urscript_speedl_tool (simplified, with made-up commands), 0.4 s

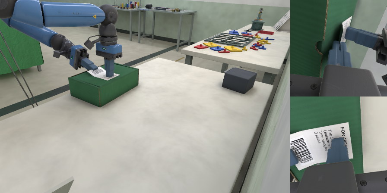R -133 312 784, 0 100 -1, 84 0 -54, 0. L -209 312 832, 79 34 -51, 29 -94 -18, 0. Base. Camera 408, 2 47 88, 100 -4 0

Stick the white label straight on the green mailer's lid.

right: speedl(in_tool([-0.001, -0.009, -0.012, 0.00, 0.00, 0.00]), a=5)
right: rq_move(255)
left: speedl(in_tool([0.001, 0.011, 0.001, 0.00, 0.00, -0.01]), a=5)
left: rq_move(211)
set_base([0.000, 0.000, 0.000])
